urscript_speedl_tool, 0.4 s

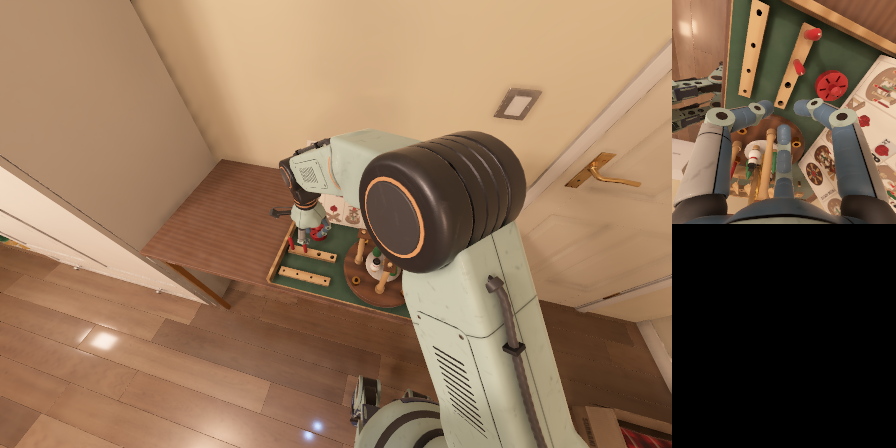R -74 577 384, 1 100 0, 42 0 91, 28, tips 0 -22 146, 19 11 147, -19 11 146. Base. Camera 743, 0 81 59, 100 0 0

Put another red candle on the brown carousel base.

speedl(in_tool([0.093, 0.013, 0.084, 0.00, 0.00, -0.02]), a=5)
rq_move(204)
set_thumb([0.000, 0.000, 0.000])
set_index([0.000, 0.000, 0.000])
set_middle([0.000, 0.000, 0.000])
set_base([0.000, 0.000, 0.000])
